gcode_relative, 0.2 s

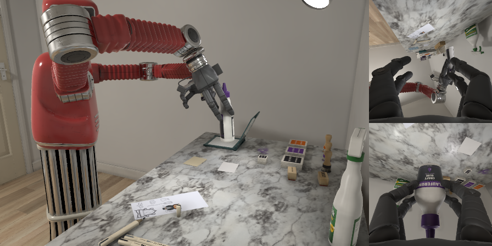R 481 -479 1015, 46 -21 -86, 40 92 -1, 42, tips 19 -30 146, 18 29 146, -18 32 146, -18 -34 146. L 502 -203 1001, -39 -83 -40, 83 -50 24, 80, tips 18 48 146, 18 -48 147, -18 -48 147, -18 48 147. Camera 96 -1237 1207, 31 91 -26, 95 -32 -1

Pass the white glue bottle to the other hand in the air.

T1 G91 G1 X3.4 Y35.5 Z6.8 A0.2 B-0.2 C4.3 S27.4
T2 G91 G1 X2.9 Y-13.1 Z-3.5 A-4.0 B5.1 C4.0 S80.1
